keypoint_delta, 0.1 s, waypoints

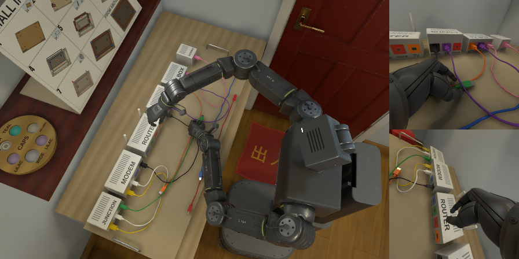R -123 1226 581, 0 100 -1, -88 -1 -47, 3, tips 13 28 105, 13 50 105, 5 37 62, -8 34 55, -18 33 50. L 59 1371 658, 25 70 66, 93 1 -37, 13, tips 13 -21 104, 13 -58 105, 5 -36 61, -8 -33 55, -18 -33 49. Base. Camera 1397, 3 91 41, 100 -3 0

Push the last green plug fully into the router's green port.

R501499500504500502496500497t500499500i500501500m500500500r500500500l500500500 L510500497488504505480496507t500500500i499500500m500500500r500500500l500500501 B500500500
